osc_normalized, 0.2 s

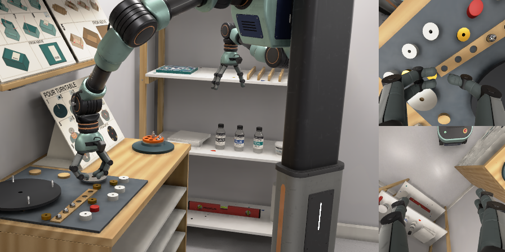R 594 -180 227, 0 0 -100, 0 100 0, 126, tips 0 -75 146, 12 74 147, -12 74 147. L 196 591 52, -6 -3 -100, -11 99 -2, 18, tips 0 18 129, 12 -17 131, -12 -17 130. Base. Camera -1189 1091 595, 83 -50 -25, -51 -86 3

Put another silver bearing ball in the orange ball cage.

[0.000, 0.000, 0.000, 0.000, 0.000, 0.000, -1.00, 0.000, 0.000, 0.000, 0.000, 0.000, 0.000, 0.000, 0.000, 0.000, -0.188, 0.221, -0.025, 0.010, -0.014, 0.095, 0.72, 0.000, 0.000, 0.000, 0.000, 0.000, 0.000, 0.000, 0.000, 0.000, 0.000, 0.000, 0.000]
